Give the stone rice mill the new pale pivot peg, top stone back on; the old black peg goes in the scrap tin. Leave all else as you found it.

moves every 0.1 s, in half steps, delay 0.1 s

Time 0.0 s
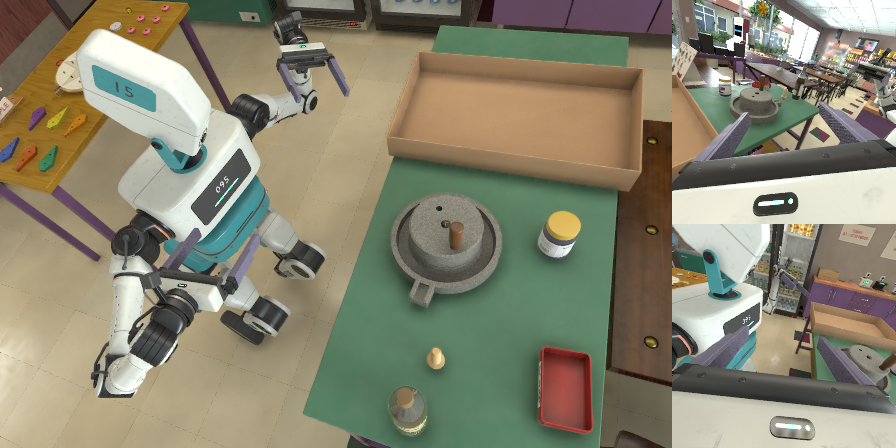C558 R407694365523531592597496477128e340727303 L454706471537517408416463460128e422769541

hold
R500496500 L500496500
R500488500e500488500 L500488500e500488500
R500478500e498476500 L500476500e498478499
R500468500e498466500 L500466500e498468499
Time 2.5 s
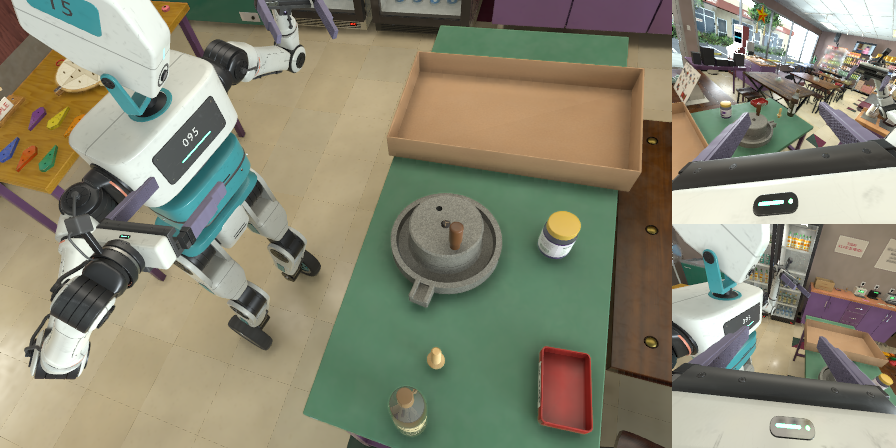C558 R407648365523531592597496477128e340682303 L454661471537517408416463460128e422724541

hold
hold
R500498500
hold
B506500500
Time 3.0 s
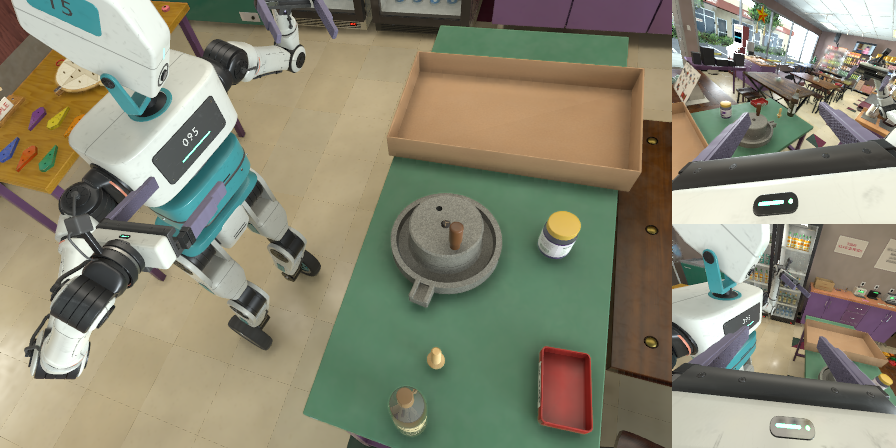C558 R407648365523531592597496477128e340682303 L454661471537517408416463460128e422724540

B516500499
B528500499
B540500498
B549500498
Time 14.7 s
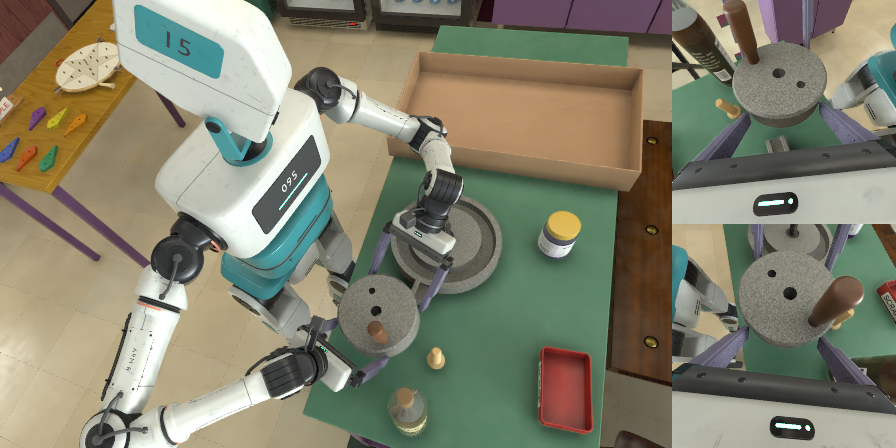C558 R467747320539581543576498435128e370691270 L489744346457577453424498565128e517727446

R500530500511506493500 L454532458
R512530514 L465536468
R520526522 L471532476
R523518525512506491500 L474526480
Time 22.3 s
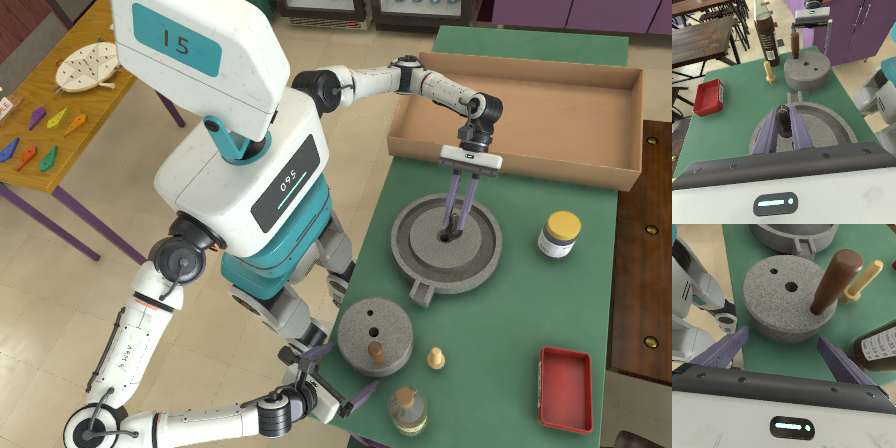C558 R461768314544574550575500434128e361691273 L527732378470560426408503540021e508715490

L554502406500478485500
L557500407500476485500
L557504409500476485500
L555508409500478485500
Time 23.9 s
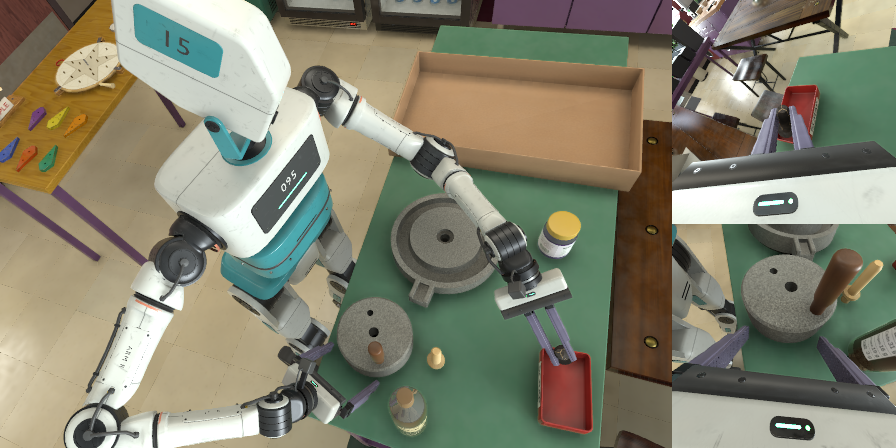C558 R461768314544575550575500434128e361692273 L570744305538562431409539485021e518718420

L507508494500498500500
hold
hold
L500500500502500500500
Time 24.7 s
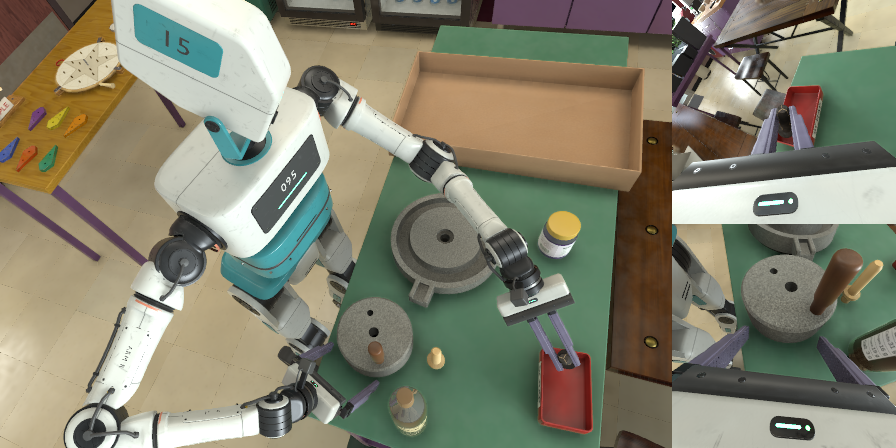C558 R461768314544574550575500434128e361692273 L572745304539562432410539484021e517718418

L499540504e487522505
L500548506
L500544502
L505534488
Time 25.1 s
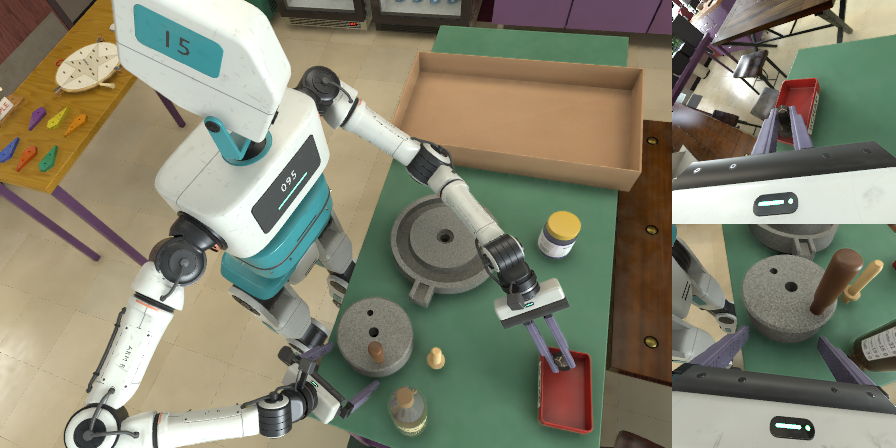C558 R461768314544574550575500434128e361692273 L571753304539562432410539484021e515721418

L508524473
L511518462
L515522461
L514526467
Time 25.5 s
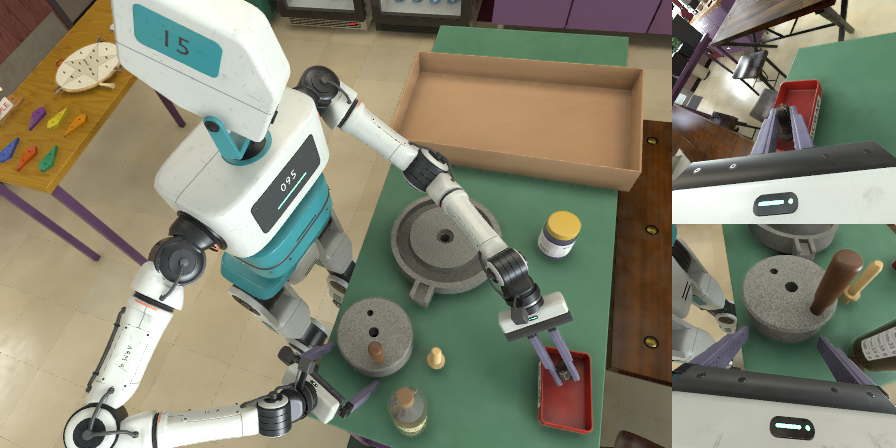C558 R461768314544574550575500434128e361692273 L574757298540561432410540484022e514719412

L513528478500498502514
L508522492
hold
L500502502
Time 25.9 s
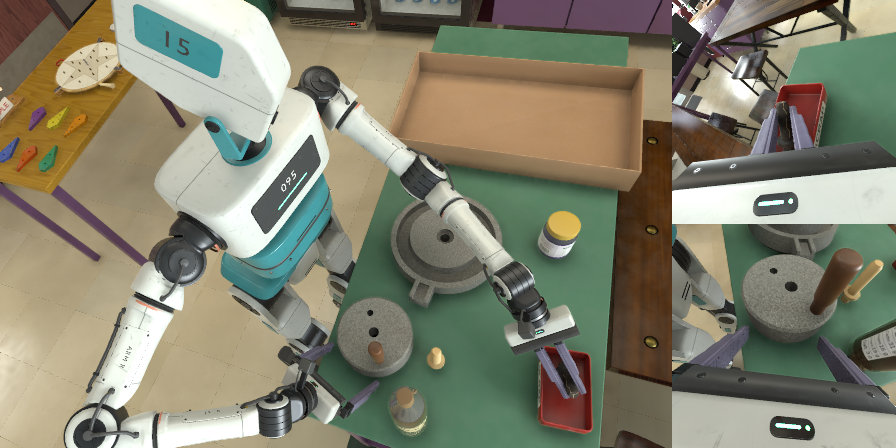C558 R461768314544574550575500434128e361692273 L576761294540562432410540483026e511715404

L500500500500500500500
hold
hold
hold
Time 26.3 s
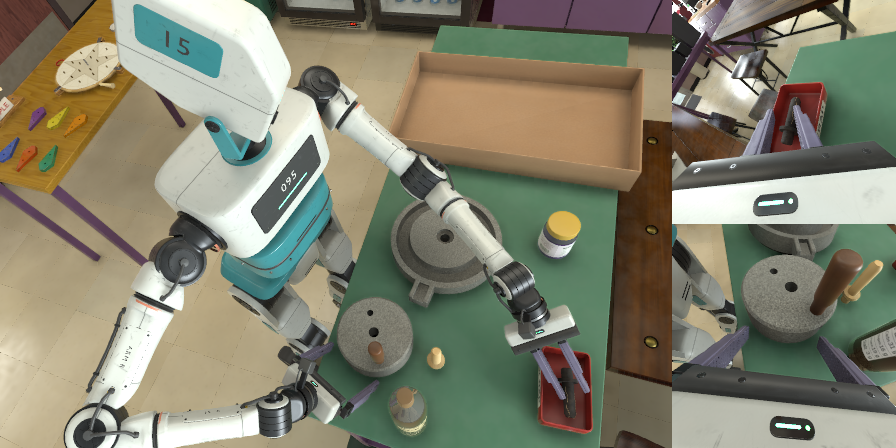C558 R461768314544574550575500434128e361692273 L576762294540562432410540483036e511715404

hold
L496482507
L489460515500500500518
L478440526500502502500
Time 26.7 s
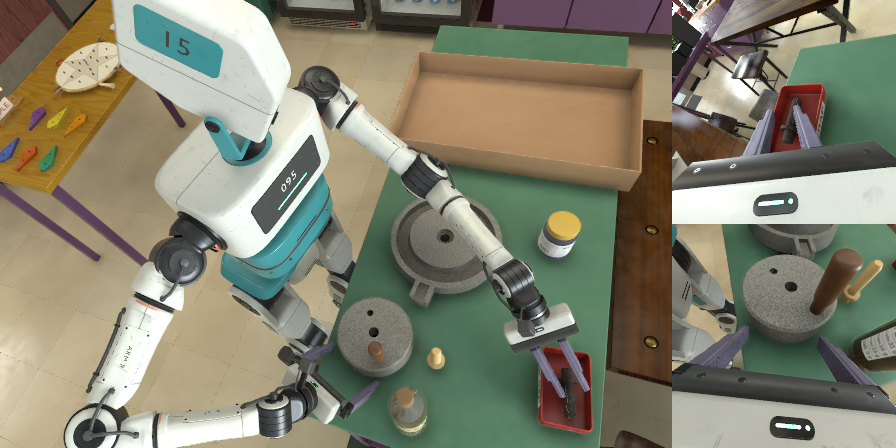C558 R461768314544574550575500434128e361692273 L575759295540562432410540483036e512716406

L461430535500506506500
L434444542497514511500
L411462546496520517500
L400474546495524522500
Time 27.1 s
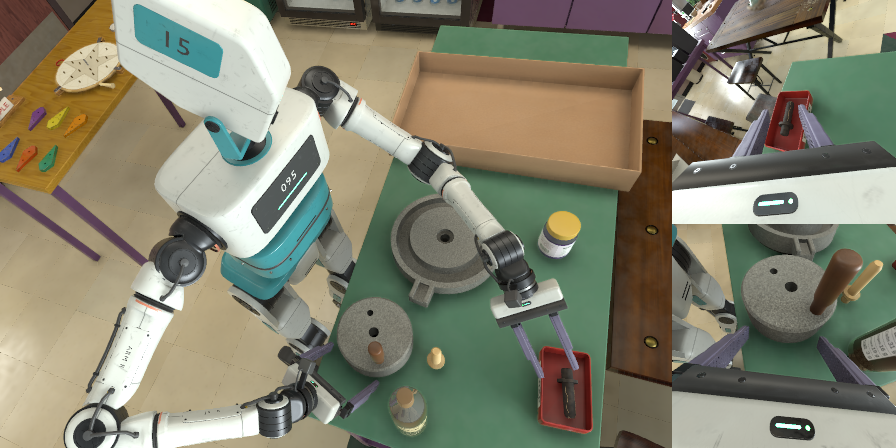C558 R461768314544574550575500434128e361692273 L564746303531563429407534489054e517719418

L396480547495524522500e499528560
L395488548495524522500e492530556
L395496548495526522500
L395506548495526522500
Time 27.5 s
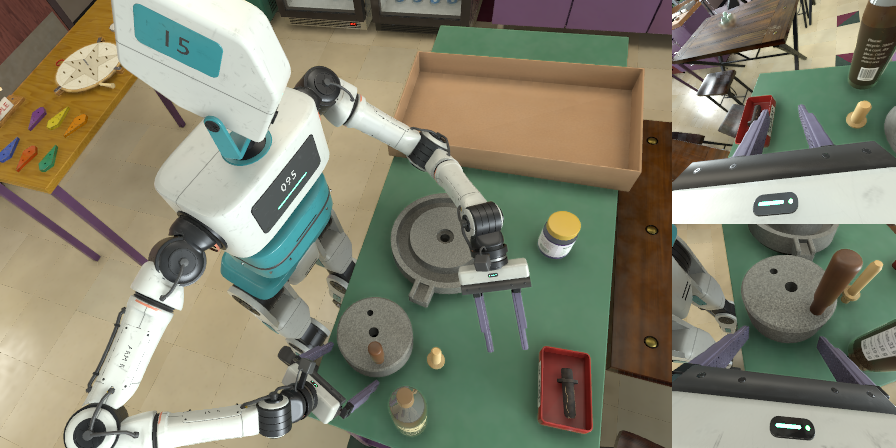C558 R461768314544574550575500434128e361692273 L541741313508563423402519505054e517725431

L397514549495524522500
L406516545495522520500
L419514537496520517500
L443510527497514513500
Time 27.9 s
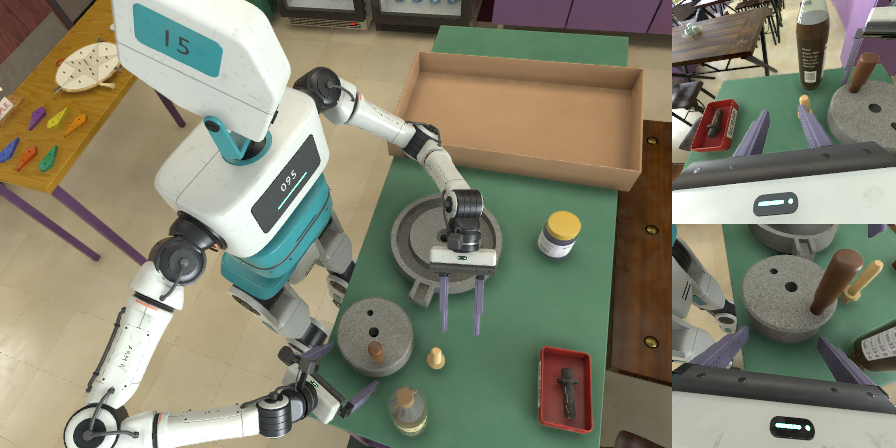C558 R461768314544574550575500434128e361692273 L520744324486560421402505521054e513731444

L465508517498510509500
L480504509
L488502503
L494502501
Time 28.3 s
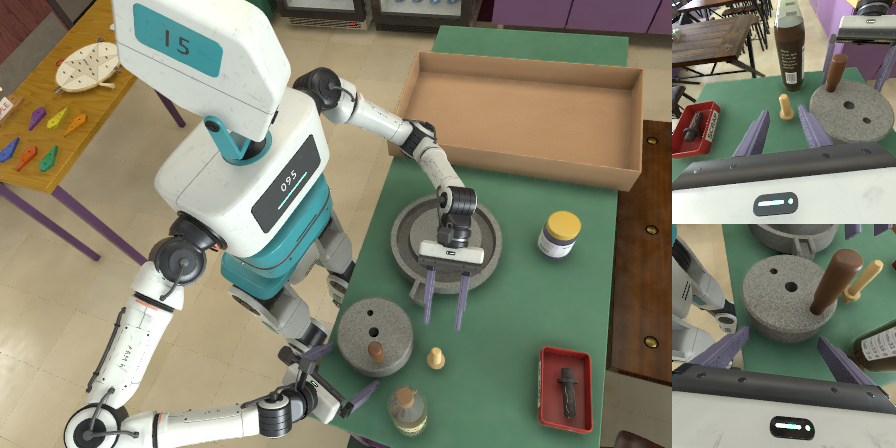C558 R461768314544574550575500434128e361692273 L513745327479558421404500527054e511733449

hold
hold
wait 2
L497508488500502500490
L493518473
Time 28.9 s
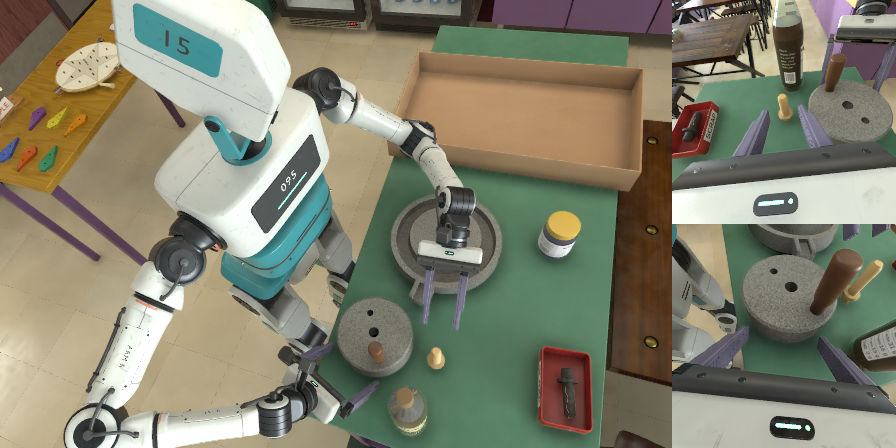C558 R461768314544574550575500434128e361692273 L512746327478558421404500527054e511733449

L489528457
L489536449
L487538450500498500500
L487532456
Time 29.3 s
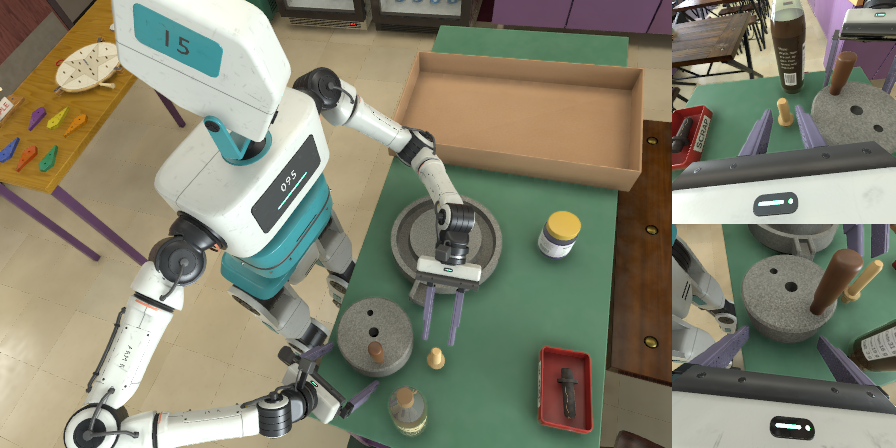C558 R461768314544574550575500434128e361692273 L510752319477558422404500528044e509735441

L491524465e484510469
L494516477
L496508491
L500504498
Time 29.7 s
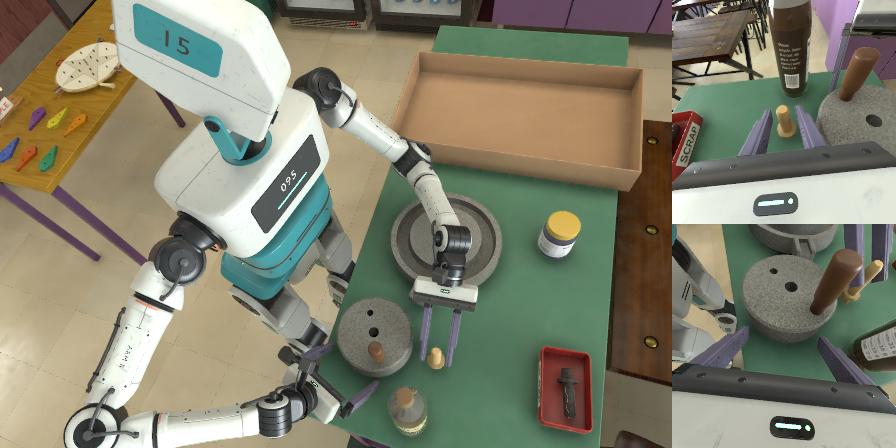C558 R461768314544574550575500434128e361692273 L508757311478558422404500527044e506737435

hold
L500500500500500500460
L500498500500500500460
L500498500500500500460
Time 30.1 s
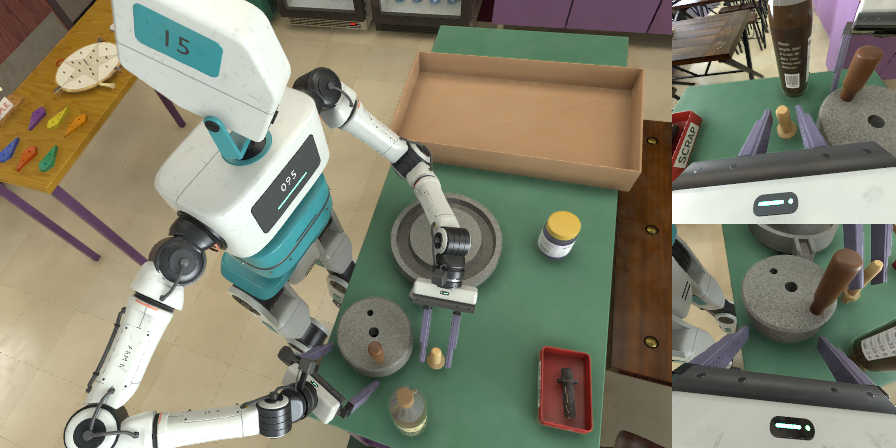C558 R461768314544574550575500434128e361692273 L508758310478558422404500527044e506737434

L500500500
hold
L500500500500500500476
hold
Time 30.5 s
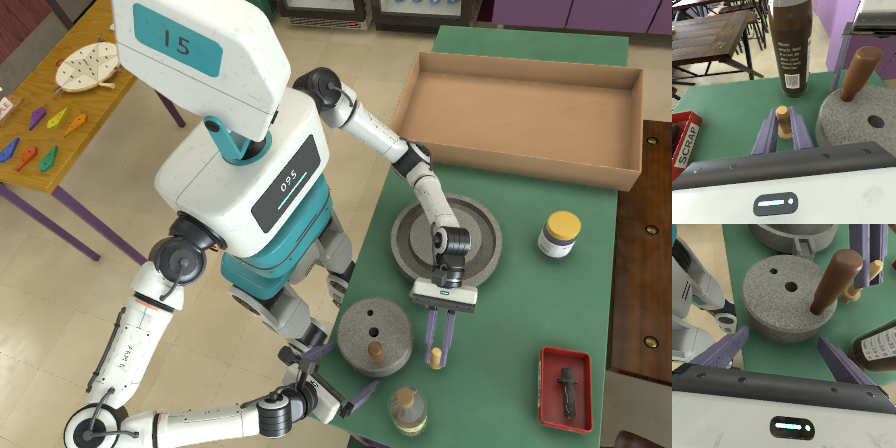C558 R461768314544574550575500434128e361692273 L508757310478558421404500527021e506737434

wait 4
L500480500
L501456504
L505438526498502500500
L509430551495504503500
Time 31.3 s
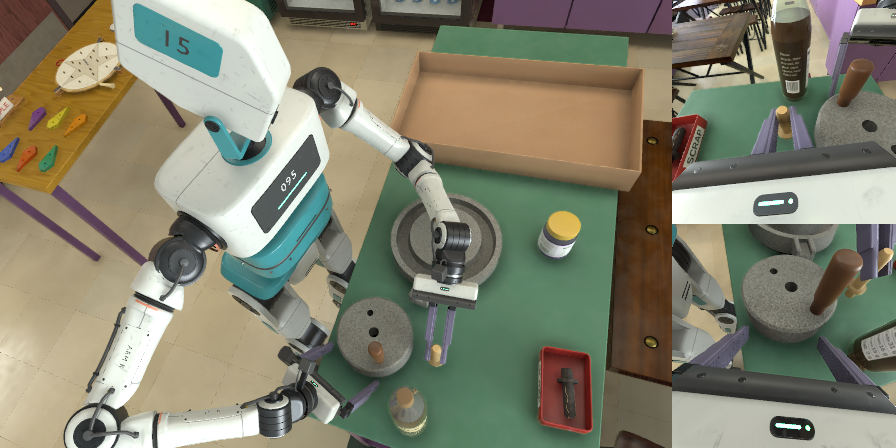C558 R461768314544574550575500434128e361692273 L508751311478558421404500527021e508735434

L514448577491506504500
L516472595489508505500
L519482605489508505500e491502601
L519484607489508505500e484498599
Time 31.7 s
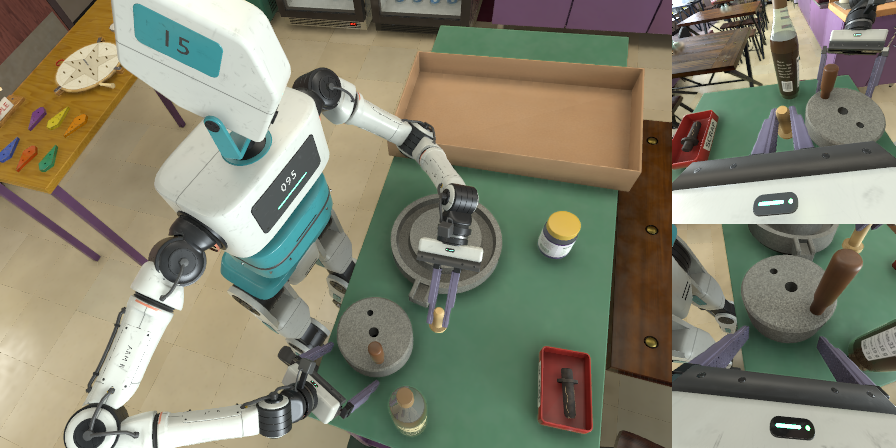C558 R461768314544574550575500434128e361692273 L511741330473552419405500531021e510734449

L519486605489508505500
L519486605491508504500
L519486607492508502500
L519486607494508501500
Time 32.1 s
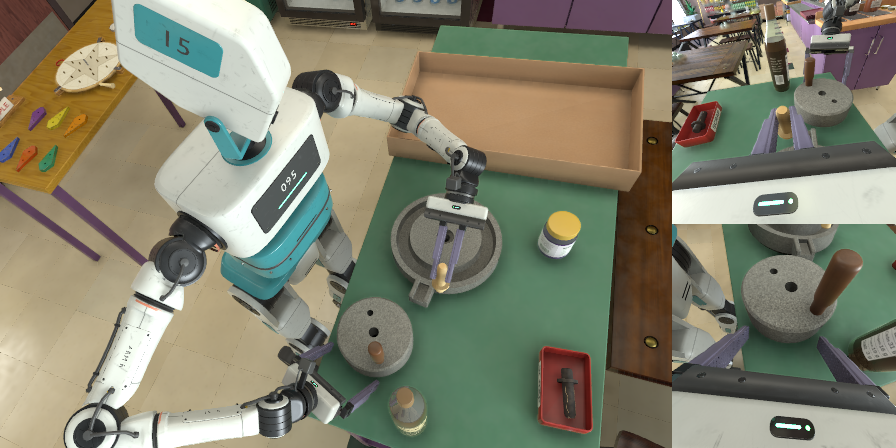C558 R461768314544574550575500434128e361692273 L515738353468545417407500536021e506732471

L521488606504508499500
L521494606513510495500
L519506598520508491500
L517518582520506491500e496458542
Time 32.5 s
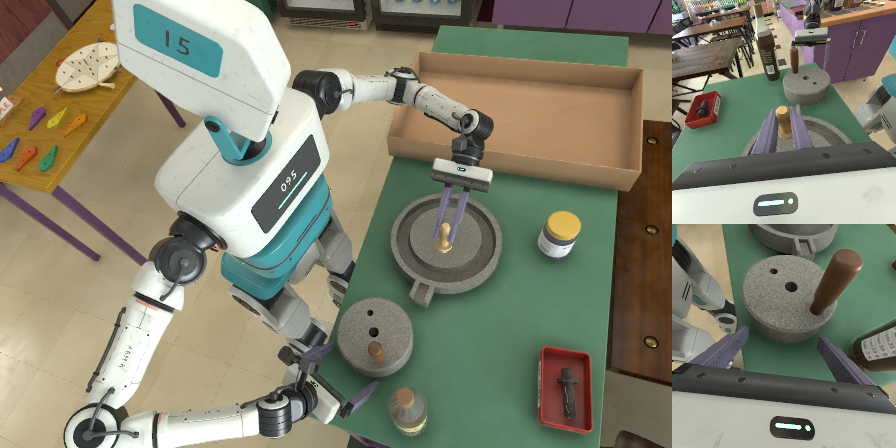C558 R461768314544574550575500434128e361692273 L520736376464550421409500541021e503722489

L511526549513504495500e493482522
L505528519506502499500e494498508
L501522506e496502501
L500514502502500500500e496504501
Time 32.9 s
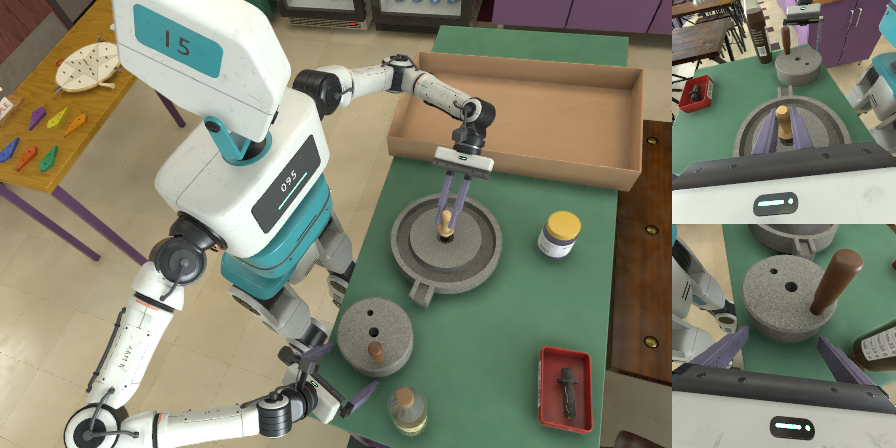C558 R461768314544574550575500434128e361692273 L521741386464557426410500544021e502717495

hold
hold
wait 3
L500508500
L500516500
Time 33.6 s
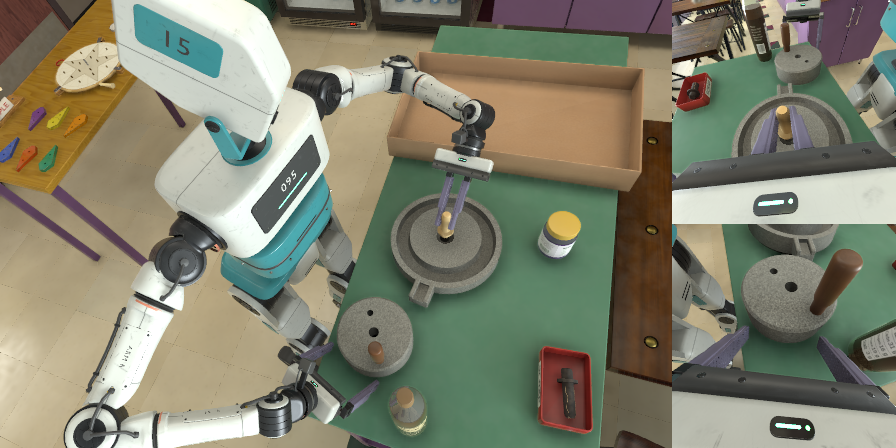C558 R461768314544574550575500434128e361692273 L521742386464558427410500544021e501717495

L498518500
L498518500
L500522500
L502524500
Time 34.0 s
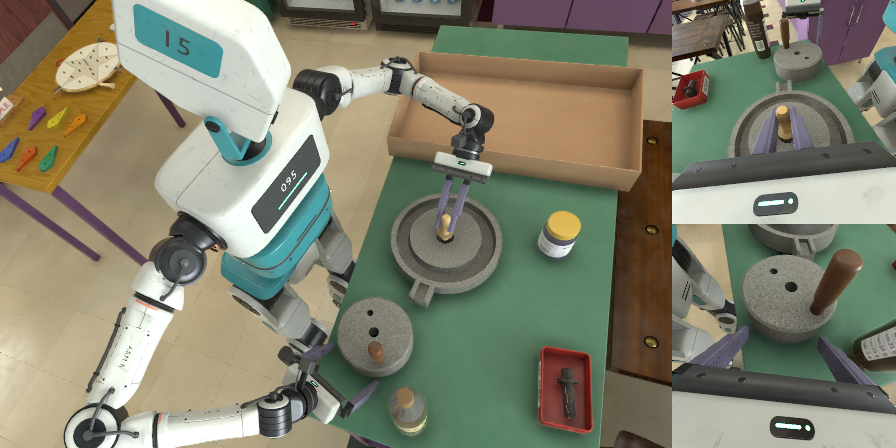C558 R461768314544574550575500434128e361692273 L521746386464558427410500544021e500719495

L500528502
L500536502
L500542500
L500544500
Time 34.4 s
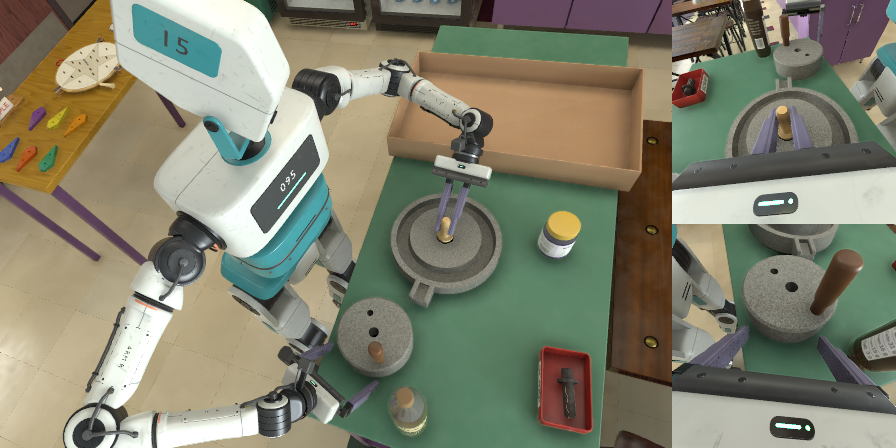C558 R461768314544574550575500434128e361692273 L521749386464557426410501544021e499720494

L498534500
hold
hold
L500516502504500501529
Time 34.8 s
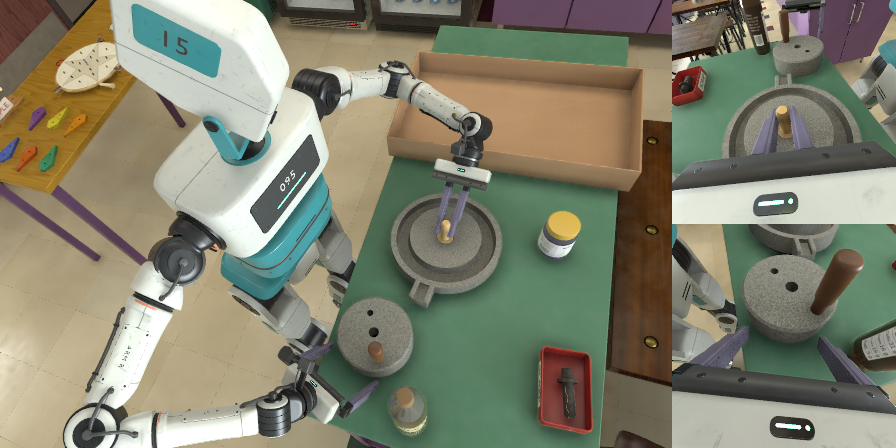C558 R461768314544574550575500434128e361692273 L521752386464557426410501544021e499721494

L500506502
L499504502
hold
L500502500
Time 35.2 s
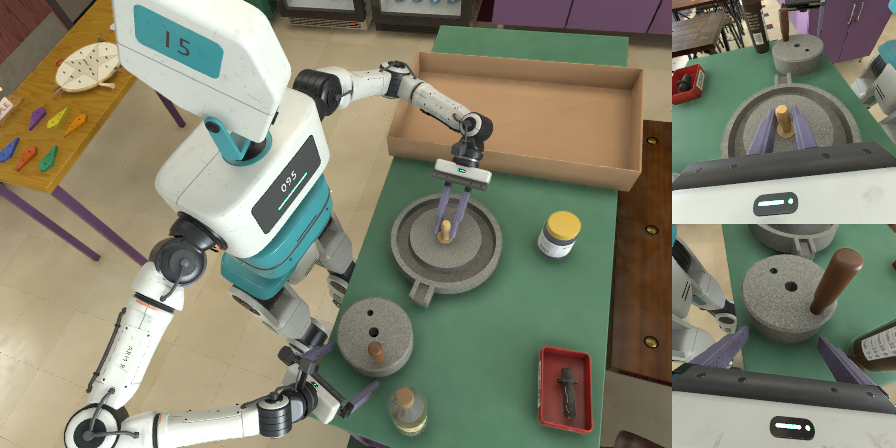C558 R461768314544574550575500434128e361692273 L521752386464558427410499544039e499721494

hold
hold
hold
L501482504500500500530
L500462502500500500540
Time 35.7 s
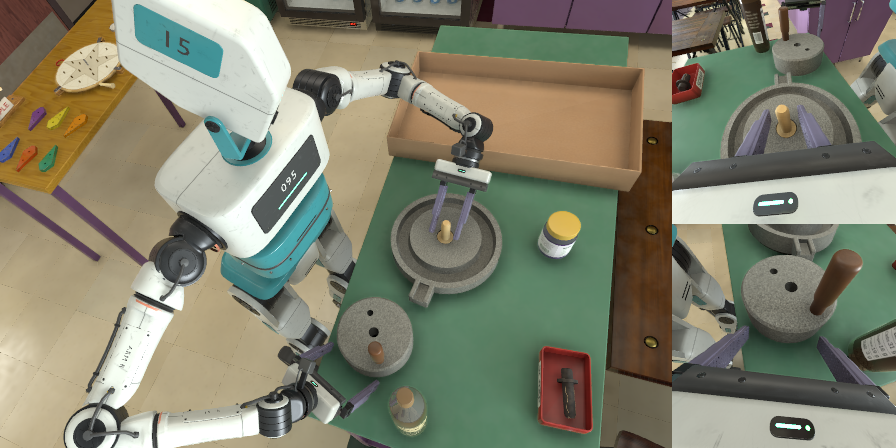C558 R461768314544574550575500434128e361692273 L521752386464558427410499544050e499721494

L489448488503504497540
L476448471507508494540
L462476448511514493540
L447504431515518492538
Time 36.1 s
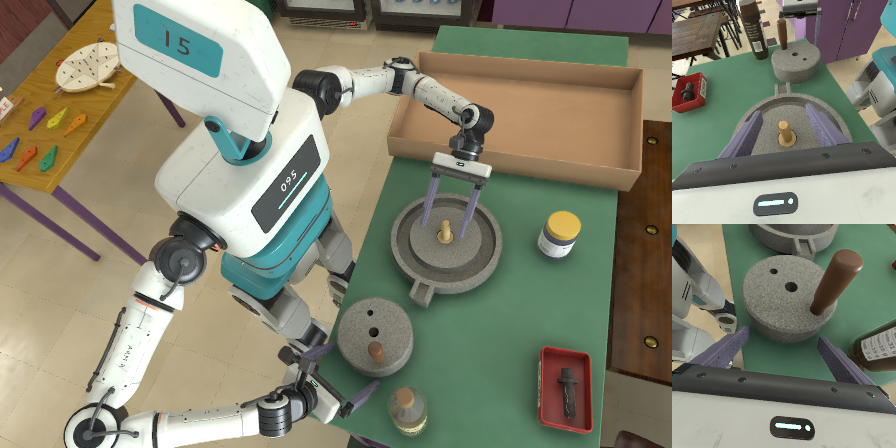C558 R461768314544574550575500434128e361692273 L519742383464561429411500546090e504718492

L443518424514518490500
L443522424514518488500
L444528428514516490500
L447536429513514493500
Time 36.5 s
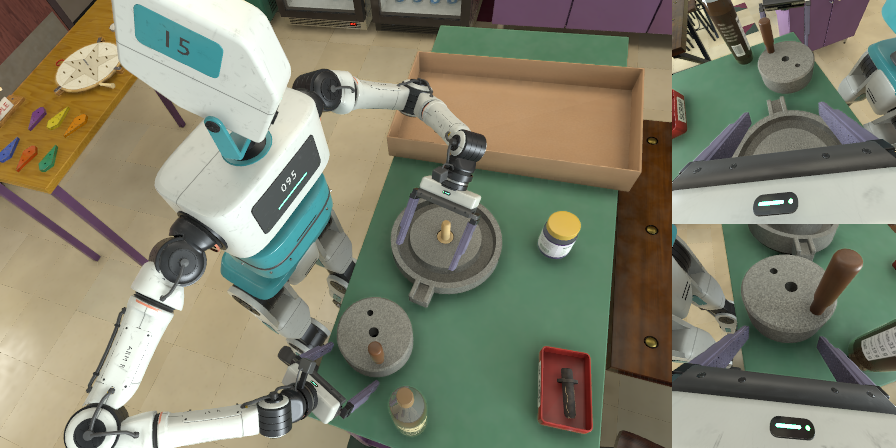C558 R461768314544575550575500434128e361692273 L507745367459571442419501558128e513723473

L450546434509512494500e499530418
L452556442505508495500
L459558455503504497500
R500500500 L471550466501502498500
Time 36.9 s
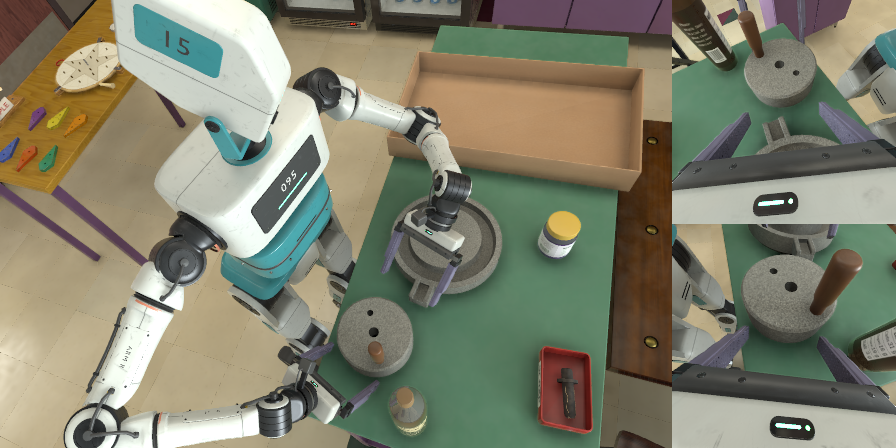C558 R461768314544575550575500434128e361692273 L495755352458577452425500566128e514729455

L482536480
L489524488500500500500
L494514493
L497506495
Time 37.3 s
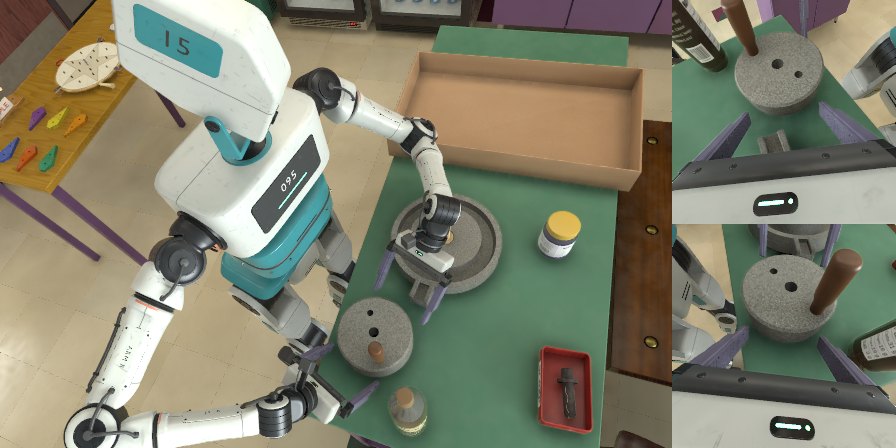C558 R461768314544574550575500434128e361692273 L491764347458578453425500567128e512733450

hold
hold
L500500500
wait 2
R503500505497500503500 L494506493
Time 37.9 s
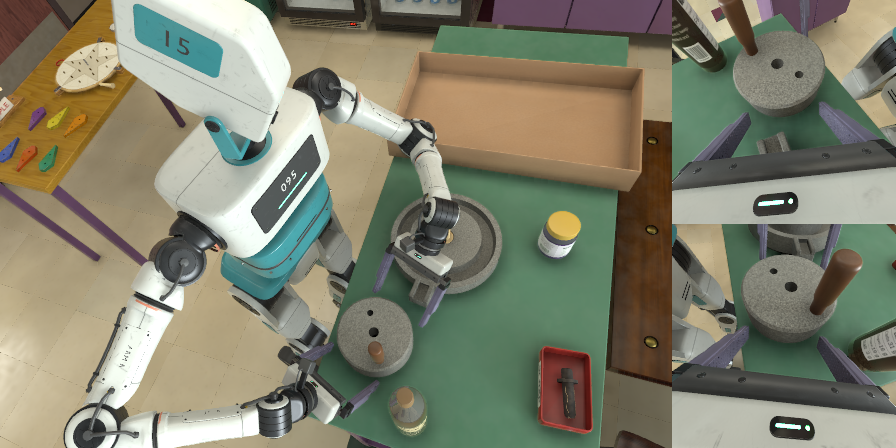C558 R461768314544574550575500434128e361692273 L490765346458578453425500567128e511733450

R507498511493500506500 L486512487
R509498510493500506500 L486512485501500498500
R508496508495500503500 L486510487
R511494512500500500500 L486502485499500502500
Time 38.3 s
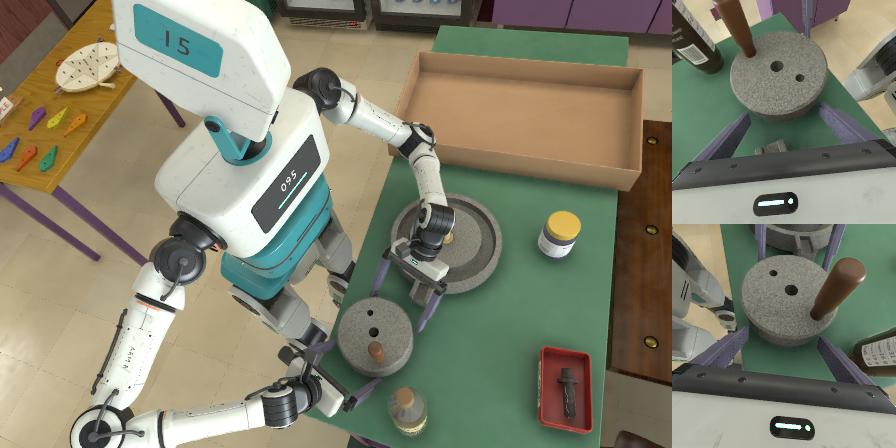C558 R463767316541578547575500434128e363693273 L487767344459579454425500567128e510734448

R514492515 L484494486497500505500
R514490515503500497500e507498496 L482488486495502503500
R516488521507500494500 L476482479491502506500
R520484522506500492500 L474478478
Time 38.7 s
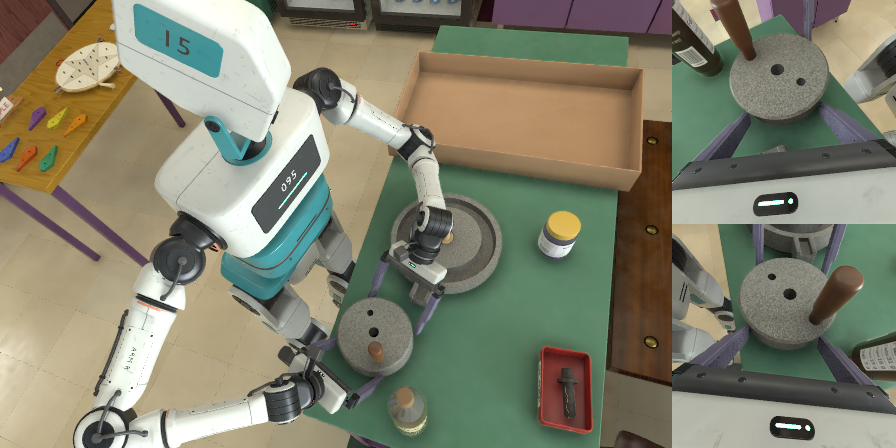C558 R464767317541578546575500433128e365693272 L487767343458578454425499567128e510734446

R522480523506502492500 L473472474489502507500
R522474523 L473466474
R524466523 L473460474
R525460525510502489500 L473456474
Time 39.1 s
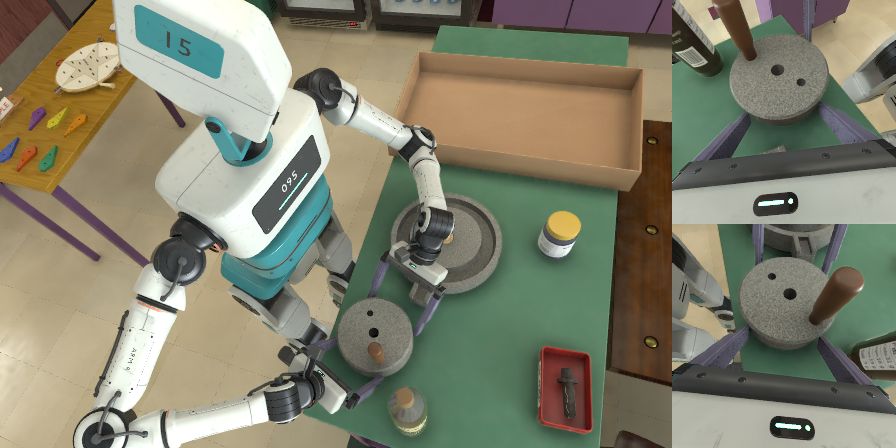C558 R464766316541579545574500433128e365693272 L487766342457579455425498567128e510734445

R523460527 L471458476
R523466527 L471462476
R523468527 L471466476
hold
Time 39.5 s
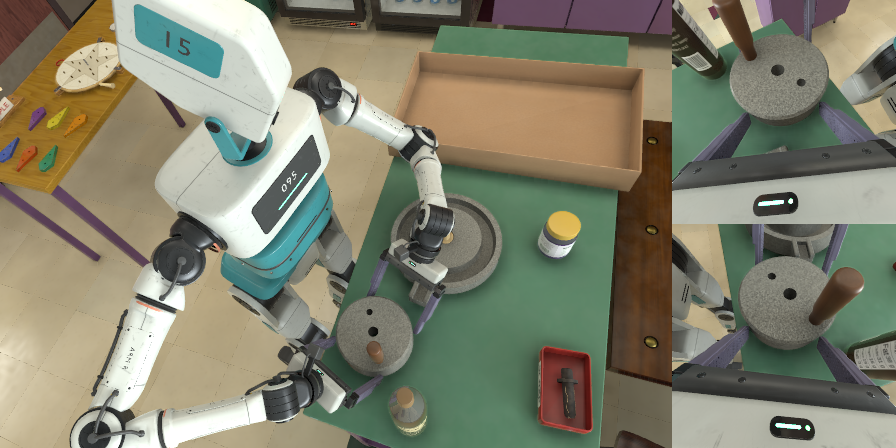C558 R464764316541579545574500433128e364692272 L487763342458579455425498567128e511733444

hold
hold
R524460529 L472458478
R524444529 L472442478
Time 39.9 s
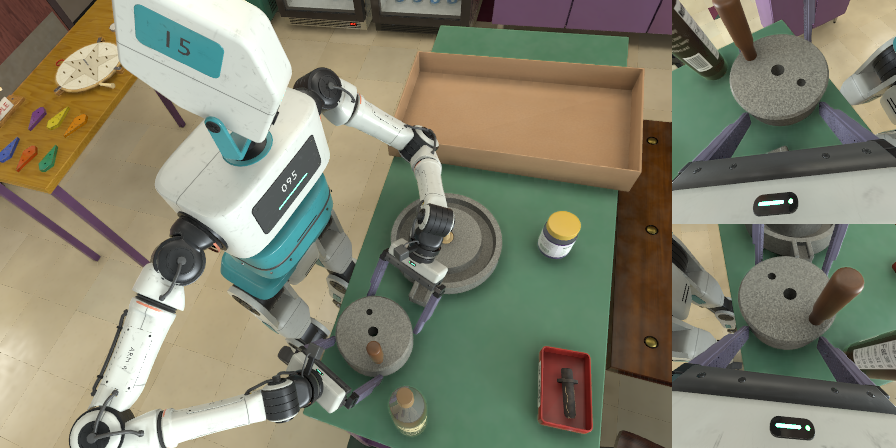C558 R464763316541579545574500433128e364691272 L486763342458579455425498567128e511733444

R523432527 L474430478483502506500
R522428529510500491500 L474426478
R524424531 L477424481484502508500e502498485
R528426536 L480424487
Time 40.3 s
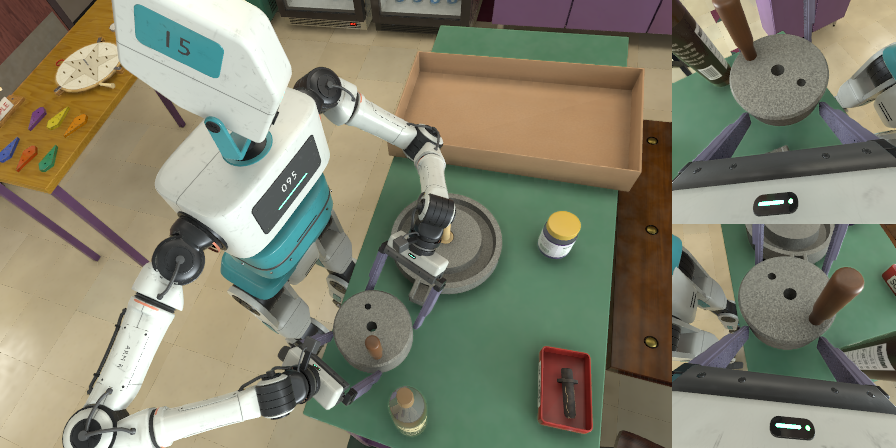C558 R464753316540580545575500433128e364689272 L487753342458579455425498566128e514730442

R534428545 L486426495
R541430554 L493430506
R549438564512498489500 L502438516
R555444570 L510444522485500506500
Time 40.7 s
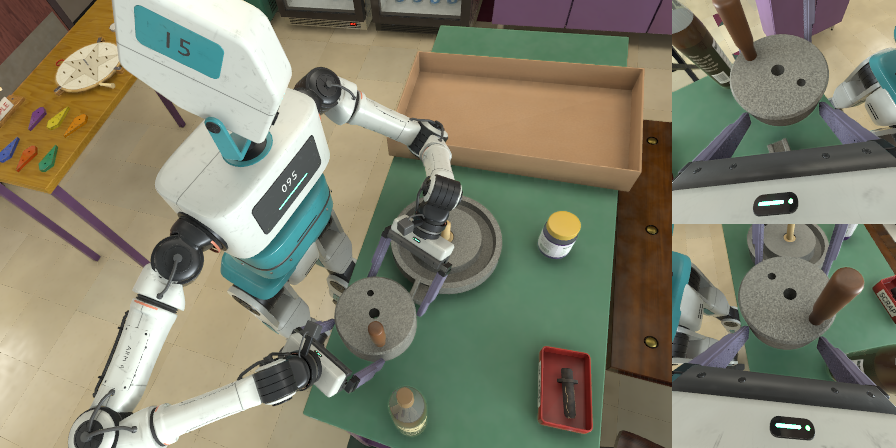C558 R468742320540580545575500433128e367689271 L490743347457578454425498566128e517727443

R559448576512498489500 L513450528
R559450576512496489500e576518491 L513452528485500506500
R557450576 L513454528
R557452576514496488500 L513454528
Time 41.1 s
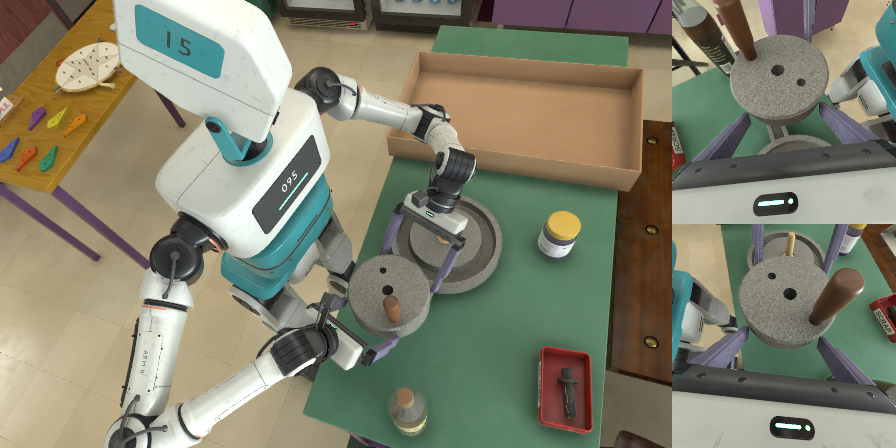C558 R476736331539580545576500435128e381693268 L498737357458578453424498565128e520723452

R557454578 L514458530487500505500
R557458578 L516462529
R558460580514496488500 L516466531485500504500e490498542
R558464580514494488500 L516470531e488500540
